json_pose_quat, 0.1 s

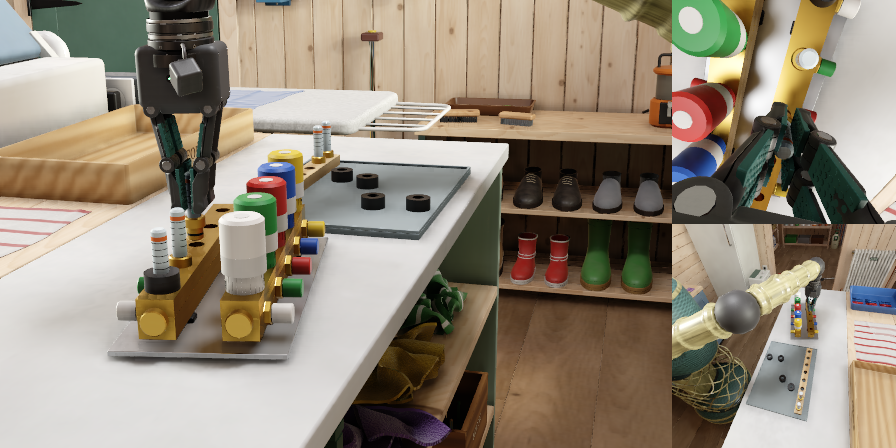R 765 235 108, -1 0 -100, 100 5 -1, 7. Camera 472 1144 350, 15 -95 -28, -99 -15 -2
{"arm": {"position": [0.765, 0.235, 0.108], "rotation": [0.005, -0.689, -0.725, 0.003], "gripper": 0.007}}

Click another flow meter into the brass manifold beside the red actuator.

{"arm": {"position": [0.765, 0.236, 0.098], "gripper": 0.000}}
